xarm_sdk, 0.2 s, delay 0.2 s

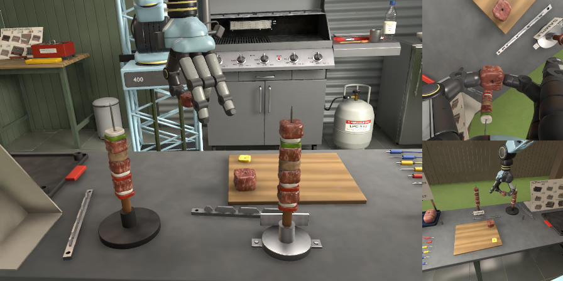R 738 151 1064, 0 1 -100, 83 56 1, 33, tips 0 -30 158, 30 103 174, 0 26 160, -30 95 176. Base. Camera 1487 181 1278, -92 1 -38, 3 100 -5
arm.set_servo_cartesian([737.8, 150.9, 1064.2, 179.6, -0.5, 123.7])
arm.set_gripper_position(183)
arm.move_thumb(0.0, -30.3, 157.9)
arm.move_index(30.3, 102.5, 173.7)
arm.move_middle(0.0, 25.7, 159.7)
arm.move_ring(-30.3, 94.9, 176.0)
base.move(0.0, 0.0, 0.0)

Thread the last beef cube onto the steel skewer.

arm.set_servo_cartesian([792.7, 56.8, 1106.8, 179.8, -0.3, 128.1])
arm.set_gripper_position(100)
arm.move_thumb(0.0, -27.0, 157.0)
arm.move_index(30.3, 108.0, 169.9)
arm.move_middle(0.0, 20.4, 158.0)
arm.move_ring(-30.3, 94.8, 176.1)
base.move(-0.1, 0.0, 0.0)
